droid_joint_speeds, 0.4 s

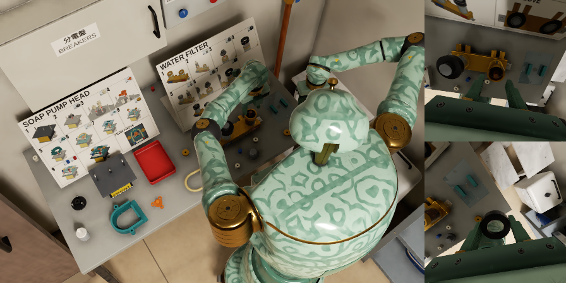R joints 106 59 -125 120 -119 77 -124, 382 -289 140, -2 0 -100, -31 -95 0, 56. L joints 78 -10 -87 57 106 -104 100, 474 -97 132, -1 1 -100, 0 -100 -1, 46. Torso joints 377. Base. Camera -229 424 1502, 42 -21 -88, -49 -87 -2

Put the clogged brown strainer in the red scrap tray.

[0.00, 0.00, 0.00, 0.00, 0.00, 0.00, 0.00, 0.58, 0.00, -0.01, 0.00, -0.03, 0.00, 0.00, -0.02, 0.58, 0.000, 0.000, 0.000, 0.000]
